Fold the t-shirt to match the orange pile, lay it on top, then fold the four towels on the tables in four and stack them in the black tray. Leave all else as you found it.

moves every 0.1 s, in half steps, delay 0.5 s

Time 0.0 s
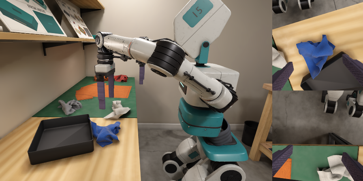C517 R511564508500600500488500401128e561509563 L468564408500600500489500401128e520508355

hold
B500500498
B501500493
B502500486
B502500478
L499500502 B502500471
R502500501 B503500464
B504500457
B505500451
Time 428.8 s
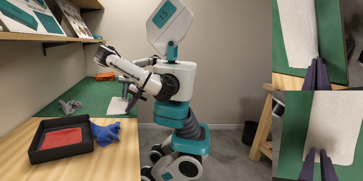C517 R478607537488599497401488495014e543536588 L486605471452588505588548504002e463514428

hold
hold
hold
hold
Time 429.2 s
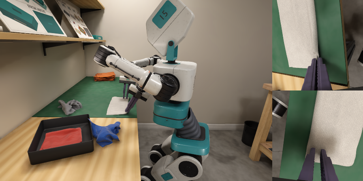C517 R480607537488599497401488495014e545536588 L486605471452588505588548504002e463514428

R503504499
R507504499
R509504500
R509506500
R509506500
R511506501
R509506500
hold
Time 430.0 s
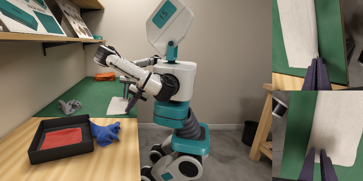C517 R480607537488599497401487495014e545536588 L486605471452588505588548504002e463514428

hold
hold
L500500500500500500512
hold
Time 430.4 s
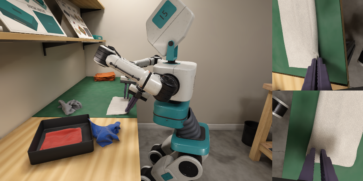C517 R482607537487599497401487495014e546536589 L486605471452588505588548504002e463514428

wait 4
R504504500 L502498501
R504502500 L506494501499500497500
R503498499 L509492500499500493500
R502494501 L508490498499500493500
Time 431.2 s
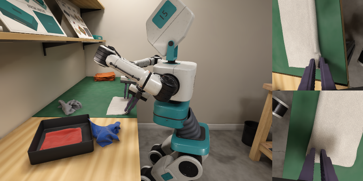C517 R482607537487599497401487495014e546536589 L486605471452588505588548504012e463514428

R500492500 L507488499501500494500
R500490500 L507488499502500492500e498492476
R498488499 L504490500501500489500e496494470
R497488501 L503490499501500489500
R499488502500502500500 L500488500501502489500
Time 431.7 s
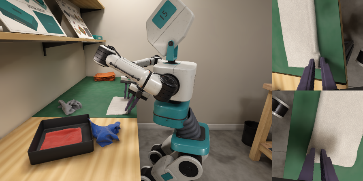C517 R482607537488599497401488495014e546536589 L487604471454588505589546504014e463514427

R500488500499504502500 L500490500500504491500
R501488498498508503503 L493490501500508491503
R504486497496512503500 L480490503501514489500
R506484497495518504505 L468490505503518490505
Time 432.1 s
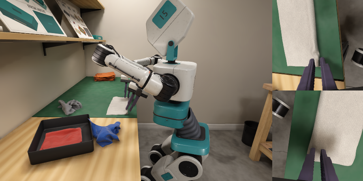C517 R482605537488599497401488495014e547535589 L489602471460591506592540504014e462513422

R508482493494520506500 L455492507503522490500
R511482492494520506503 L446492511503522490507
R512486491493520505500 L439492511503522490500
R512490491494522503503 L443494512503524490500
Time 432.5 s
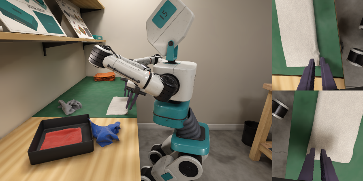C517 R482603537487599496401487497014e547534589 L489600471466594507594534502014e461514414

R511494488494524503500 L452498512503526490500
R509498484493528501500 L457500515503530490505
R509500480490532497500 L459500520501534489500
R510500474489534496504 L460500526501538489500
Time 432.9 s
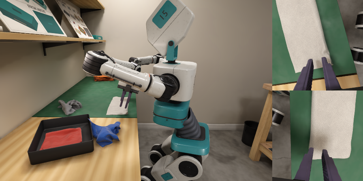C517 R484599536482598495402483513022e551533591 L479597473477596514596525487023e459520399

R511500467489534496500 L462500531501538489500
R511500465490534497503e484488491 L464500535501538489504
R507500463490536497500e481486489 L468500537501536489500
R507500463489536496500e481492489 L473500535500536491503
